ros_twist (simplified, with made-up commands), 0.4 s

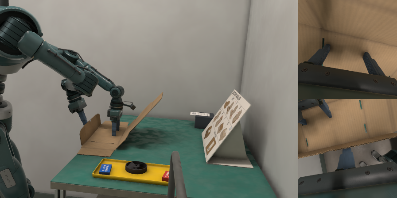R 383 40 830, 35 -22 -91, -54 -84 0, 0. L 547 43 775, 0 0 -100, -53 -85 0, 89. Base. Camera -43 -1393 1251, 47 86 -19, 88 -46 6

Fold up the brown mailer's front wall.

right_twist: {linear: {x: -0.058, y: 0.009, z: -0.008}, angular: {x: 0.18, y: 0.28, z: 0.00}}
right_gripper: {position: 0.000}
left_twist: {linear: {x: 0.000, y: 0.000, z: 0.000}, angular: {x: 0.00, y: 0.00, z: 0.00}}
left_gripper: {position: 0.090}
cmd_vel: {linear: {x: 0.000, y: 0.000}, angular: {z: 0.000}}
